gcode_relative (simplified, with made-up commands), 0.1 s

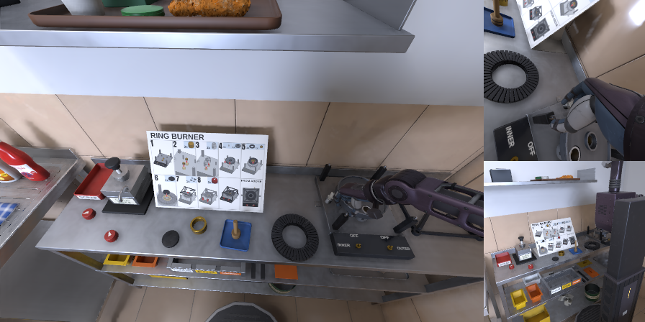R 437 -304 138, -13 -12 -98, 81 56 -17, 21, tips 13 16 105, 13 62 106, 5 36 61, -8 34 54, -18 33 49. Base. Camera 130 1 677, 67 4 -74, 5 -100 0

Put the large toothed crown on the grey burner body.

G91 G1 X-6.5 Y8.5 Z-0.4 A1.0 B-0.3 C4.1 S44.4
M100 (thumb) 0.0 1.8 0.2
M100 (index) 0.1 -1.1 0.1
